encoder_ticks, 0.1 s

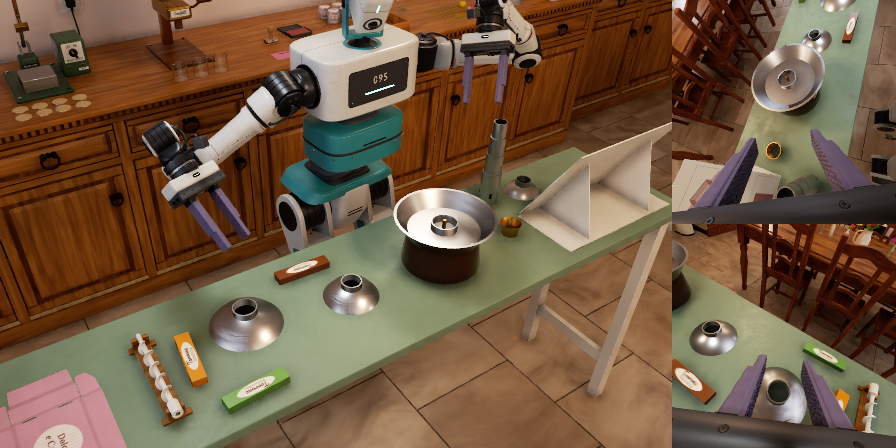R joints -22 51 73 107 -92 97 -36, 351 -565 221, 72 20 -66, 34 -94 8, 49. L joints 85 58 -32 132 -73 99 3, 358 165 341, 41 -43 -81, -90 -35 -27, 74. Torso joints 377. Base. Camera 1307 -1021 1017, -64 49 -59, 60 80 0
1799,2628,2880,3268,1006,3154,1637,49,3009,2710,1679,3546,1215,3176,2086,74,377,0,0,2048

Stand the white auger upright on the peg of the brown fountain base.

1790,2638,2844,3195,944,3109,1594,49,2921,2832,1727,3571,1241,3156,2012,74,377,0,0,2048
